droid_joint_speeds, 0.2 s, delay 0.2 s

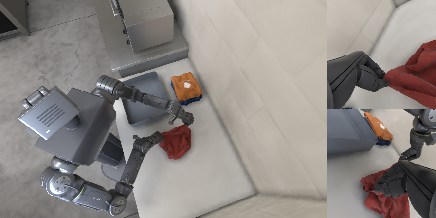R joints 34 12 -85 108 17 -62 28, 301 151 92, 3 5 -100, 42 90 6, 0, tips 13 36 105, 19 41 105, 5 42 105, -10 38 103, -23 40 92. L joints -8 23 3 114 17 -68 12, 449 307 90, 2 -1 -100, -100 -9 -2, 0, tips 11 -30 105, 16 -42 105, 3 -41 105, -11 -38 103, -23 -40 92. Torso joints 837. Base. Camera 490 -78 1208, -18 35 -92, 93 35 -5

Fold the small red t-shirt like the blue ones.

[0.13, 0.20, 0.13, 0.25, 0.23, -0.10, -0.06, 1.00, 0.000, 0.000, 0.000, 0.000, 0.000, 0.000, 0.000, 0.000, 0.000, 0.000, 0.000, 0.000, 0.000, 0.000, 0.000, 0.25, 0.00, -0.13, 0.04, 0.06, -0.18, -0.04, 1.00, 0.000, 0.000, 0.000, 0.000, 0.000, 0.000, 0.000, 0.000, 0.000, 0.000, 0.000, 0.000, 0.000, 0.000, 0.000, 0.000, 0.000, 0.000, 0.00]
